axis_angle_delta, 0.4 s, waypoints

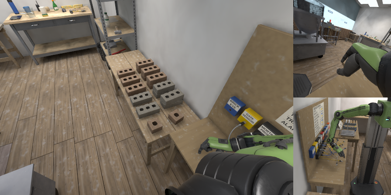R 176 -440 978, 11 42 -90, 86 42 30, 15, tips 15 26 125, 15 68 125, 6 44 74, -10 41 66. Base. Head -34 46. Camera 120 -47 1674, 57 -39 -72, -56 -83 0

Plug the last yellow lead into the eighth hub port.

position: -0.2 0.0 0.0; rotation: -0.28 -0.85 -0.45 0.3; gripper: 1.5; thumb: 0.0 0.0 0.0; index: 0.0 0.0 0.0; middle: 0.0 0.0 0.0; ring: 0.0 0.0 0.0
base: -7.2 0.8 -12.4
